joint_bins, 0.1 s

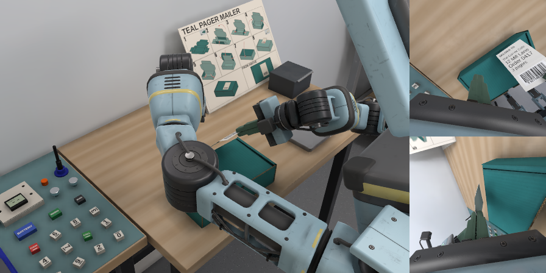R joints 79 21 -58 122 -158 93 -24, 527 -24 170, 77 25 -59, -61 2 -79, 0. L joints 115 14 -83 57 93 -95 -9, 616 92 161, -2 -9 -100, -80 -59 7, 0. Torso joints 449. Base. Camera 0 658 824, 55 -56 -62, -71 -70 1

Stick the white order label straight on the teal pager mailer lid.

139 121 115 123 130 128 141 0 128 128 128 128 128 128 128 0 128 128 128 128
